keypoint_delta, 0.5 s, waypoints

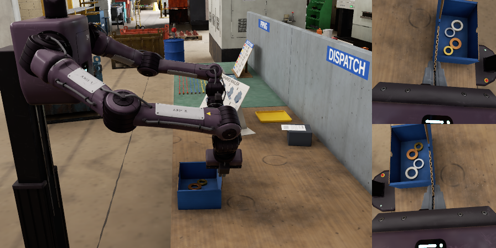R 100 590 1157, 0 81 59, 100 1 -2, 2. L 105 590 1486, -1 81 -59, -100 -2 0, 2. Base. Camera 759, -1 34 94, 100 4 0

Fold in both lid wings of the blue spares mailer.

R468499506540500499530500490 L467498496539501500529501509 B500500500
